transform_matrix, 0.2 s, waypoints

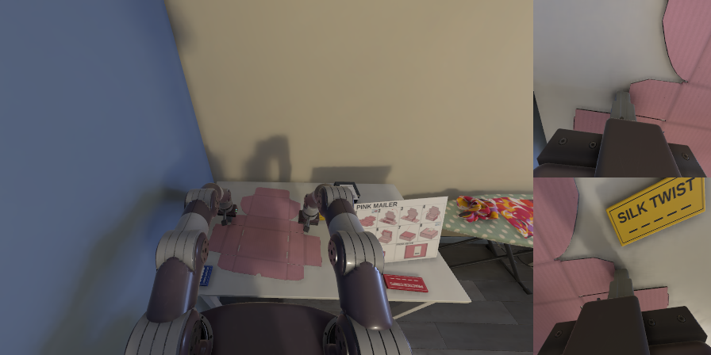R 547 -193 792, 0 -1 -100, -12 -99 1, 0. L 596 210 794, 11 0 -99, -11 -99 -2, 0. Base. Camera 27 2 1650, 72 1 -69, 2 -100 0
right matrix: 0.993 -0.119 -0.003 0.547 -0.119 -0.993 -0.006 -0.193 -0.002 0.006 -1.000 0.792; gripper: 0.000
left matrix: 0.988 -0.108 0.111 0.596 -0.109 -0.994 0.004 0.210 0.110 -0.016 -0.994 0.794; gripper: 0.000
base: 0.000 0.000 0.000

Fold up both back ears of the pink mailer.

right matrix: 0.999 -0.049 0.005 0.553 -0.049 -0.999 0.003 -0.190 0.005 -0.003 -1.000 0.792
left matrix: 0.998 -0.047 0.049 0.574 -0.047 -0.999 -0.001 0.207 0.049 -0.002 -0.999 0.792
